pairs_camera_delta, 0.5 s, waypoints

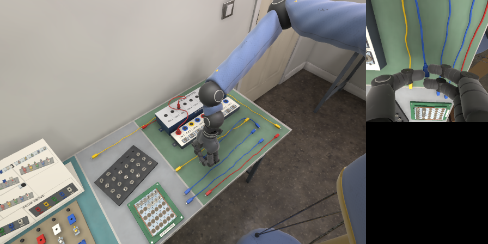R 91 172 948, -9 70 71, 62 59 -51, 1, tips 0 -16 161, 15 11 162, -15 3 153. Base. Camera 921, -4 -61 -79

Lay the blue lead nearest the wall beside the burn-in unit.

position x=-68 y=+71 z=+4 rotation rx=+0.5 ry=-0.1 rz=+0.2 grip=-1 thumb thumb_x=+0 thumb_y=+25 thumb_z=-17 index index_x=+0 index_y=-18 index_z=-9 middle middle_x=+0 middle_y=-5 middle_z=-1 | base forward=+0 left=+0 turn_left=+0.0
